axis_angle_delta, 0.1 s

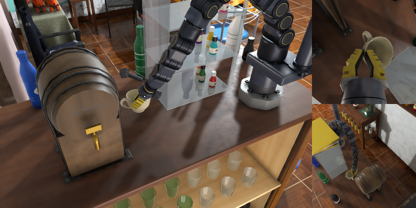R 493 -83 96, 33 -44 -84, -65 -75 13, 0. Camera 740 589 688, -33 -69 -65, -90 44 -1

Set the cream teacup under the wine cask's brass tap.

position: -1.1 3.4 0.1; rotation: -0.95 0.24 0.19 0.1
